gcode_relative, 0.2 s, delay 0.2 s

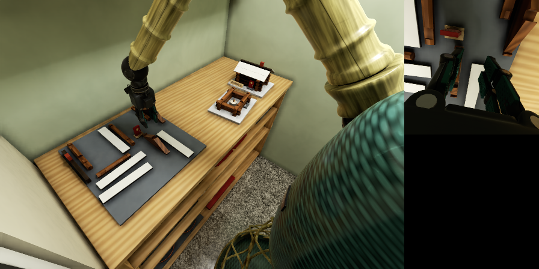R 766 -143 105, -1 -1 -100, -30 -95 1, 39. Base. Camera 285 261 639, 33 -61 -73, -87 -50 3

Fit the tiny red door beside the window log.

G91 G1 X7.3 Y10.4 Z-5.1 A-0.1 B0.2 C2.0 S44.1
